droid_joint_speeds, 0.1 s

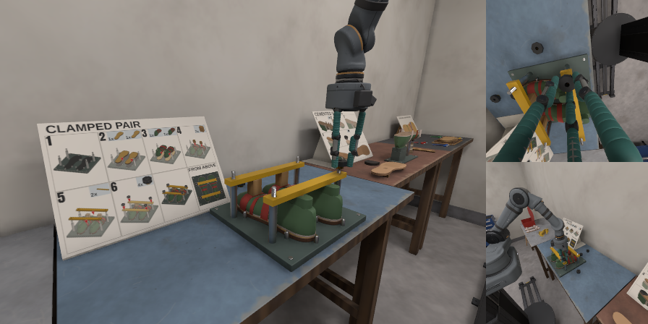R joints -73 99 42 103 -10 40 -158, 450 -17 156, 0 0 -100, -86 -51 0, 34. Torso joints 837. Base. Camera 147 557 311, 76 -60 -26, -62 -79 0

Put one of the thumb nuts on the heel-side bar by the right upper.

[-0.01, 0.00, 0.11, -0.01, 0.03, -0.12, 0.04, 0.80, 0.000, 0.000, 0.000, 0.00]
